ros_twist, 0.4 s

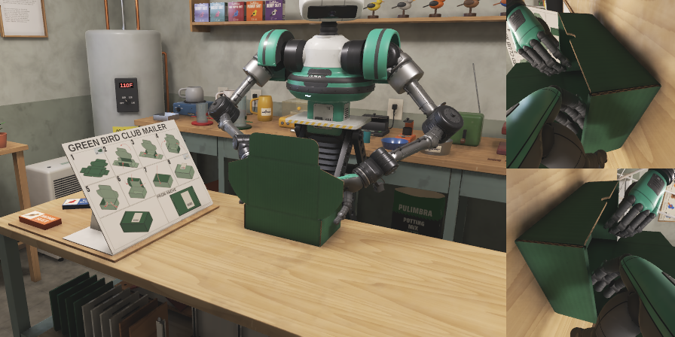R 542 5 67, 74 4 -67, -4 100 2, 60, tips 15 10 125, 21 85 126, 4 85 126, -12 82 122, -27 87 110. L 530 230 60, 74 2 -67, -3 100 -1, 36, tips 14 -21 124, 21 -72 125, 4 -72 126, -12 -73 121, -28 -75 110. Base. Camera 1596 633 522, -82 -49 -28, -51 86 0

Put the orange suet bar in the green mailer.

right_twist: {linear: {x: -0.024, y: -0.002, z: 0.076}, angular: {x: 0.00, y: 0.00, z: 0.00}}
right_gripper: {position: 0.068}
right_thumb: {thumb_x: 0.000, thumb_y: 0.000, thumb_z: 0.000}
right_index: {index_x: 0.000, index_y: 0.000, index_z: 0.000}
right_middle: {middle_x: 0.000, middle_y: 0.000, middle_z: 0.000}
right_ring: {ring_x: 0.000, ring_y: 0.004, ring_z: -0.001}
right_little: {little_x: -0.001, little_y: 0.003, little_z: -0.002}
left_twist: {linear: {x: -0.022, y: 0.001, z: 0.079}, angular: {x: 0.00, y: 0.00, z: 0.00}}
left_gripper: {position: 0.036}
left_thumb: {thumb_x: 0.000, thumb_y: 0.000, thumb_z: 0.000}
left_index: {index_x: 0.000, index_y: 0.000, index_z: 0.000}
left_middle: {middle_x: 0.000, middle_y: 0.000, middle_z: 0.000}
left_ring: {ring_x: 0.000, ring_y: 0.000, ring_z: 0.000}
left_little: {little_x: 0.000, little_y: 0.000, little_z: 0.000}
cmd_vel: {linear: {x: 0.000, y: 0.000}, angular: {z: 0.000}}
